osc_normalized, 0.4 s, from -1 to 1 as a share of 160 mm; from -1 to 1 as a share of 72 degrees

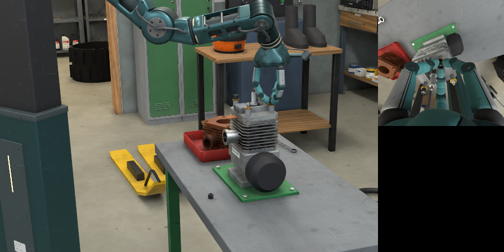R 359 -470 260, 0 0 -100, -100 2 0, 8, tips 0 -13 152, 10 6 152, -10 6 152. Base. Camera -1030 -1163 664, 78 55 -30, 57 -82 -3

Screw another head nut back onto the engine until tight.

[0.000, 0.000, 0.000, -0.001, 0.002, -0.473, 0.88, 0.000, -0.081, 0.036, 0.095, 0.053, 0.056, -0.096, 0.054, 0.058, 0.000, 0.000, 0.000]
